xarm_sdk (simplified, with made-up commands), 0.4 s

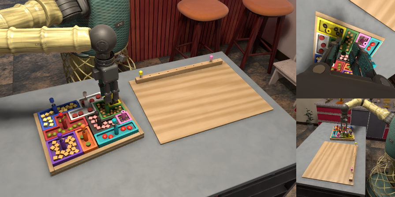R 562 -375 124, -1 1 -100, 96 -27 -1, 32. Base. Camera 1127 -778 748, -49 53 -69, 73 69 2
arm.set_servo_cartesian([562.0, -375.4, 124.1, -179.4, -0.1, 74.6])
arm.set_gripper_position(244)
base.move(0.0, 0.0, 0.0)

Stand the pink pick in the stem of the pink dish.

arm.set_servo_cartesian([575.1, -305.1, 136.1, -179.4, -0.1, 74.6])
